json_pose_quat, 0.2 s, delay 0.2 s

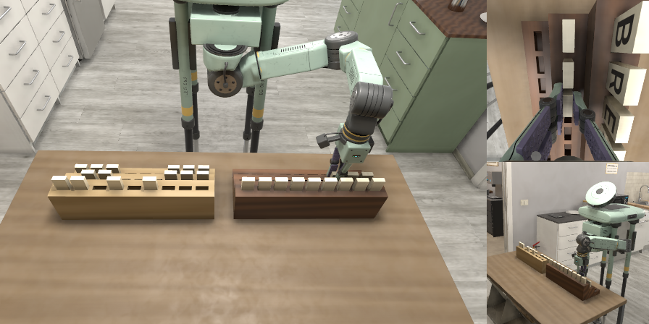R 592 295 93, 0 0 -100, 100 0 0, 11. Base. Camera 1135 -19 742, -67 8 -74, 4 100 7
{"arm": {"position": [0.592, 0.295, 0.093], "rotation": [0.001, -0.706, -0.708, 0.000], "gripper": 0.011}, "base": [0.000, 0.000, 0.000]}

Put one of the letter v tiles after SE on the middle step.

{"arm": {"position": [0.592, 0.295, 0.092], "rotation": [0.000, -0.706, -0.708, 0.000], "gripper": 0.026}}
